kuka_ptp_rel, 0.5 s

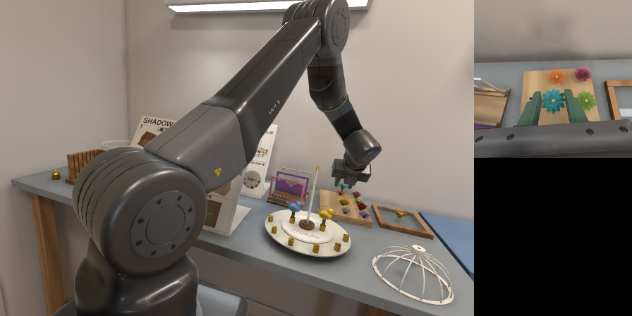R joints 28 58 58 40 30 122, 738 -337 889, 68 0 -73, 0 -100 0, 35. Torso joints 449. Base. Camera -157 -173 1162, 93 26 -25, 29 -95 9

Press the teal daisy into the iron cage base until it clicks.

PTP_REL {A1 -2.34, A2 -13.55, A3 17.43, A4 4.78, A5 -3.12, A6 -5.21}
GRIP(33.0)
